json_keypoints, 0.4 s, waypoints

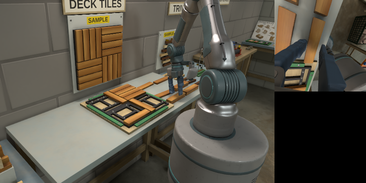R 341 -281 52, -26 0 -97, -97 0 26, 41. Base. Camera -194 740 582, 58 -69 -43, -75 -66 5
{"arm": {"points": [371.8, -281.7, 167.5, 370.1, -281.3, 43.6, 311.0, -281.2, 59.6]}, "base": [0.0, 0.0, 0.000]}

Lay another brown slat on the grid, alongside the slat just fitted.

{"arm": {"points": [370.8, -281.9, 149.2, 367.6, -281.4, 26.0, 313.2, -281.3, 40.3]}, "base": [-0.1, 0.0, 0.000]}
